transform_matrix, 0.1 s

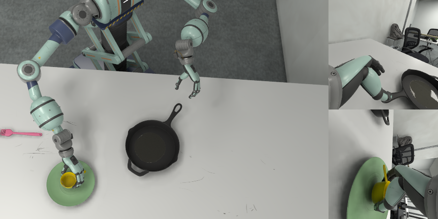R 548 -713 34, 17 -62 -77, 96 27 -1, 61, tips 14 6 124, 20 82 125, 4 82 125, -12 83 121. L 615 -63 193, 15 -61 -78, -97 -25 0, 62, tips 15 -8 124, 21 -85 126, 4 -85 126, -12 -86 122. Camera 1009 -766 1685, -24 34 -91, 69 72 9
right matrix: -0.213 0.962 0.169 0.548 0.737 0.272 -0.619 -0.713 -0.641 -0.007 -0.767 0.034; gripper: 0.061; thumb: 0.014 0.006 0.124; index: 0.020 0.082 0.125; middle: 0.004 0.082 0.125; ring: -0.012 0.083 0.121
left matrix: 0.192 -0.969 0.152 0.615 -0.756 -0.245 -0.607 -0.063 0.626 0.002 -0.780 0.193; gripper: 0.062; thumb: 0.015 -0.008 0.124; index: 0.021 -0.085 0.126; middle: 0.004 -0.085 0.126; ring: -0.012 -0.086 0.122

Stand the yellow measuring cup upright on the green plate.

right matrix: -0.213 0.962 0.170 0.548 0.737 0.272 -0.619 -0.714 -0.642 -0.007 -0.767 0.030; gripper: 0.047; thumb: 0.013 0.014 0.124; index: 0.020 0.083 0.125; middle: 0.005 0.077 0.124; ring: -0.012 0.081 0.121
left index: 0.021 -0.086 0.126
